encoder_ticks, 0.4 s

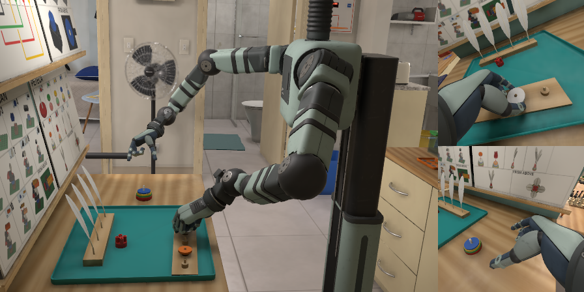R joints 91 22 -14 58 -66 -3 7, 568 -221 903, -15 69 -71, 98 21 -1, 52, tips 13 -5 105, 13 84 105, 5 37 62, -8 34 55. L joints 26 58 95 122 -25 56 -81, 392 157 829, 18 -41 -90, -92 -39 0, 21, tips 13 -15 104, 13 -62 105, 6 -37 62, -8 -34 56. Torso joints 819. Base. Camera 325 1257 1364, -1 -96 -27, -100 0 4
3081,2295,1894,2703,1302,2015,2127,52,13,-5,105,13,84,105,5,37,62,-8,34,55,2341,2704,3134,3441,1761,2686,1121,21,13,-15,104,13,-62,105,6,-37,62,-8,-34,56,819,0,0,2048

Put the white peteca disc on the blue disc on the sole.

3081,2295,1894,2703,1301,2015,2127,52,13,-5,105,13,84,105,6,37,62,-8,34,55,2341,2705,3134,3440,1762,2684,1123,4,13,-26,103,14,-51,104,6,-37,59,-8,-34,53,819,0,0,2048
